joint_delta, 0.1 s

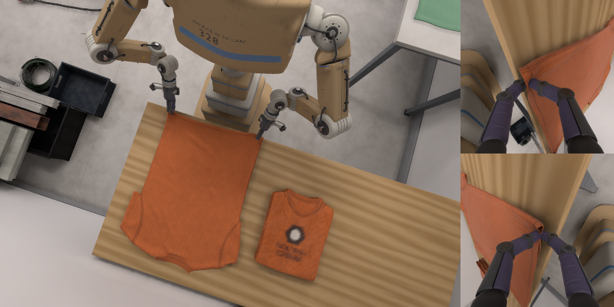R joints 53 35 -144 117 63 -66 -116, 292 -216 35, 60 11 -79, -78 -14 -61, 0, tips 0 -3 144, 0 8 148. L joints 54 31 -146 117 63 -69 -113, 292 204 35, 60 -11 -79, 78 -14 61, 0, tips 0 -6 140, 0 -15 151. Torso joints 612. Base. Camera 511 138 1216, -10 -3 -99, -31 95 0

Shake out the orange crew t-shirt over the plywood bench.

R458491505481569514439500t500527481i500454464 L461490499480573513440500t500481487i500552460 B500500500
